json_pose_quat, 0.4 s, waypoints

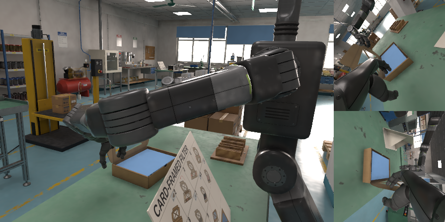R 547 -229 177, 46 37 -81, -61 79 1, 35, tips 15 22 124, 24 71 125, 7 72 125, -10 40 66, -22 39 59. L 490 175 133, 9 -15 -98, 18 97 -14, 61, tips 15 -10 124, 24 -86 125, 6 -85 125, -10 -40 66, -22 -39 60. Base. Camera 8 803 502, 40 -89 -23, -91 -41 4
{"right": {"position": [0.547, -0.229, 0.177], "rotation": [0.290, -0.307, 0.900, 0.106], "gripper": 0.035, "thumb": [0.015, 0.022, 0.124], "index": [0.024, 0.071, 0.125], "middle": [0.007, 0.072, 0.125], "ring": [-0.010, 0.040, 0.066], "little": [-0.022, 0.039, 0.059]}, "left": {"position": [0.490, 0.175, 0.133], "rotation": [0.052, 0.085, 0.992, -0.073], "gripper": 0.061, "thumb": [0.015, -0.010, 0.124], "index": [0.024, -0.086, 0.125], "middle": [0.006, -0.085, 0.125], "ring": [-0.010, -0.040, 0.066], "little": [-0.022, -0.039, 0.060]}, "base": [0.000, 0.000, 0.000]}

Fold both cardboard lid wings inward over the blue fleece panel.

{"right": {"position": [0.548, -0.230, 0.179], "rotation": [0.289, -0.311, 0.900, 0.102], "little": [-0.021, 0.039, 0.059]}, "left": {"position": [0.493, 0.162, 0.155], "rotation": [0.142, 0.205, 0.964, -0.091], "gripper": 0.034, "thumb": [0.016, -0.030, 0.122], "index": [0.024, -0.072, 0.124], "middle": [0.006, -0.071, 0.124], "ring": [-0.010, -0.040, 0.064], "little": [-0.021, -0.039, 0.058]}}
